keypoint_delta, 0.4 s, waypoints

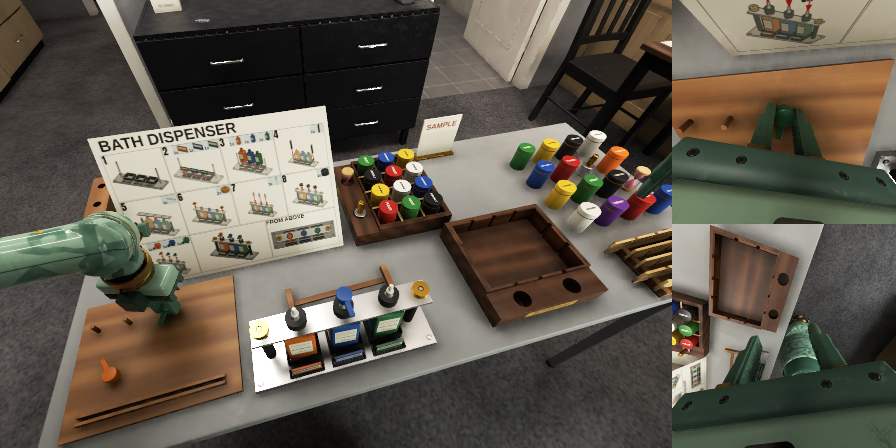R 423 282 264, -1 100 1, 71 1 -71, 59. L -324 564 255, 0 100 0, 100 0 -5, 22. Base. Head 0 51. Camera 592, 0 78 63, 100 0 0

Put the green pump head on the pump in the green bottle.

L522463498491500502511500500 B500500500
